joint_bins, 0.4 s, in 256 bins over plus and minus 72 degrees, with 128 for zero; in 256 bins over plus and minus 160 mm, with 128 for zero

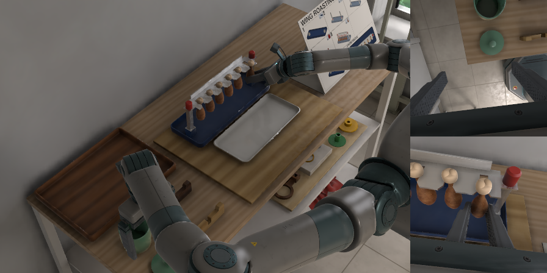R joints 54 45 -65 106 -157 67 62, 765 -260 94, 77 1 -63, 0 -100 -1, 29. L joints -24 110 21 109 106 -80 26, 479 523 242, 0 0 -100, 0 -100 0, 128. Torso joints 754. Base. Camera -166 1007 1415, 47 -51 -72, -75 -66 -3

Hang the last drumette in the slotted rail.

128 126 128 124 128 126 127 52 128 128 128 128 128 128 128 255 128 128 128 128
